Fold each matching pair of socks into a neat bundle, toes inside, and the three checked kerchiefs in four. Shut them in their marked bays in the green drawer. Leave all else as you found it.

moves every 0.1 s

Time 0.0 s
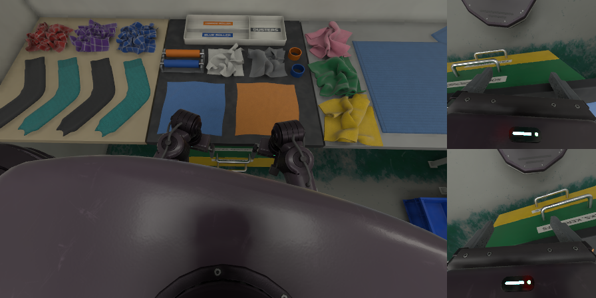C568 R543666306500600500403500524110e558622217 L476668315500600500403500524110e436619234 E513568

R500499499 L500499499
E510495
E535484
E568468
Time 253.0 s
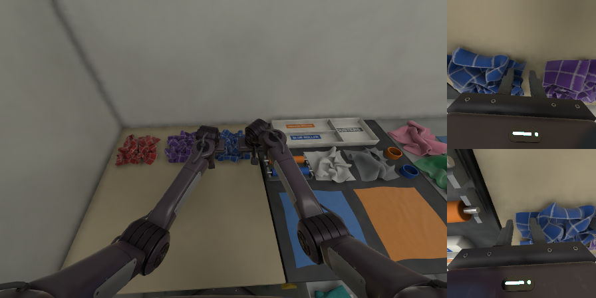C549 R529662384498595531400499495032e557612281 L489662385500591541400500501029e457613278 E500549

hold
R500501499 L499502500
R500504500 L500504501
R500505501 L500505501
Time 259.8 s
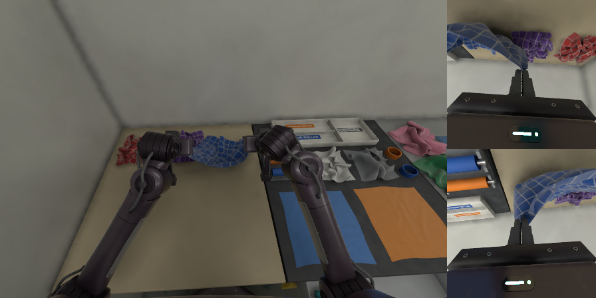C549 R528617360493572569400496493002e566625255 L465617357501572569400501501002e427624253 E500549

R502470494507500501500 L488471493507500501500
R501470496508500502500 L488470495508500500500
R501469497508500502500 L489470496508500500500
R501469497507500502500 L489469497507500500500
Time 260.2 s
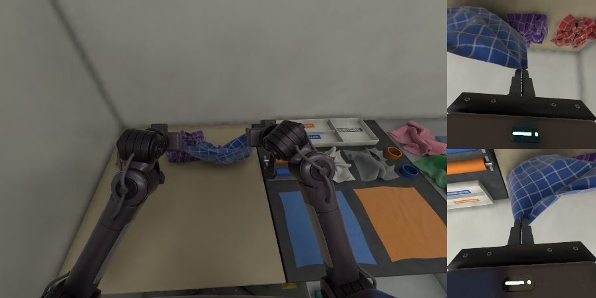C549 R528604359491564576400495492002e567624256 L460604355501564577400500501002e423623252 E500549

R501469498507499502500 L489469497507500500500
R501471498507499502500 L490471497507499500500
R501482498505500502500 L494482497505499500500
R500494498
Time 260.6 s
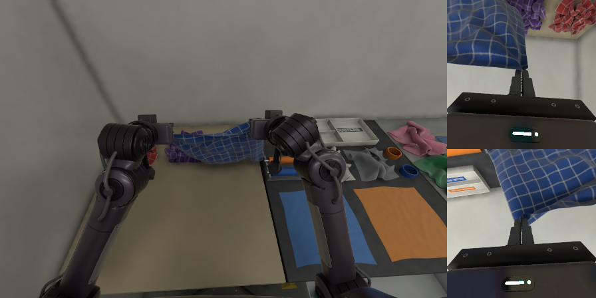C549 R529594358489557581401493491002e564624257 L456595355500558582400501500002e423623252 E500549

L500499499
hold
hold
hold
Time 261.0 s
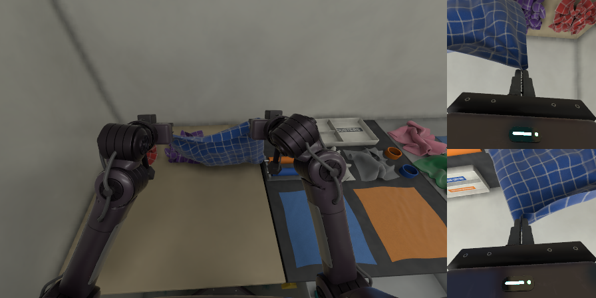C549 R528594358489557581401493491002e565624257 L456595355500558582400500500002e423623252 E500549

R500500499
L501500500
hold
hold
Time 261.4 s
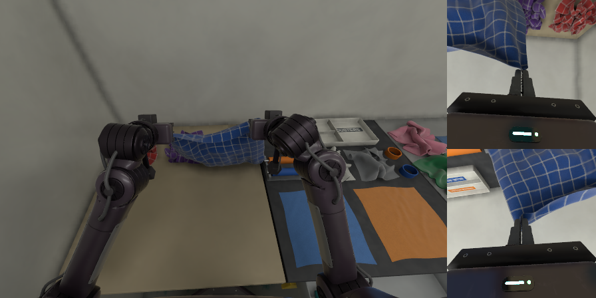C549 R528595358489557581401493491002e565624257 L456595355500558582400500500002e423623252 E500549

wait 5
R501498499 L500497498
R501492499e497492503 L500491498e502493501
R500484499e499483503 L500484499e502484500
R500477499e498478502 L501478499e502479501
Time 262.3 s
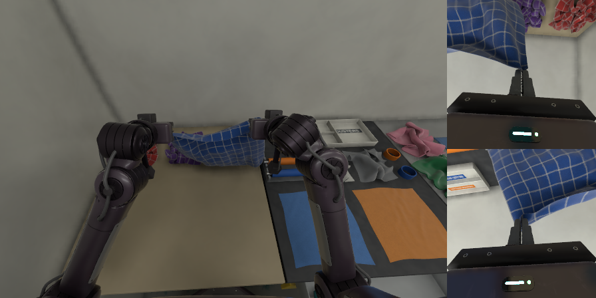C549 R529594358489557581401493491002e564624257 L456594355500558582400501500002e423623252 E500549

R501473498e492478503 L501474498e502478505
R501473499e494479503 L500474499e502479505
R500478499e500479502 L500478499e502480502
R500480499e502479502 L500479499e502480500
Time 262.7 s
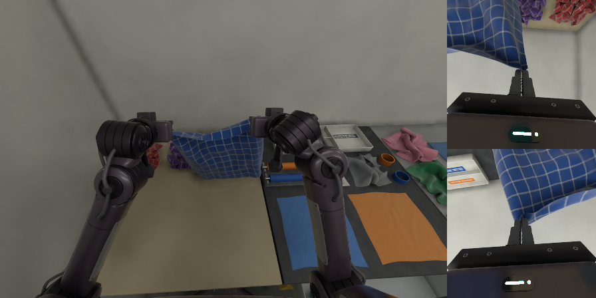C549 R529593358489558581401493491002e562624258 L456593355500558582400501500002e423623254 E500549

R501478499e501479502 L501478499e502480501
R500479499e500480501 L501479499e502480501
R500481498e502480500 L500481499e502481500
R500485499e508480499 L500485498e501481496
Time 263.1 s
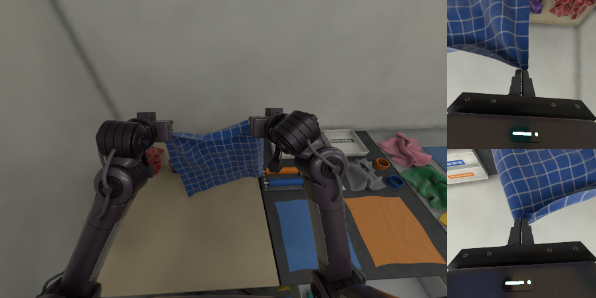C549 R528593358489558581401493491002e562624258 L456593355500558582400500500002e423623253 E500549

R501492499e508486499 L501492498e501488496
Re504495500
hold
R500499499
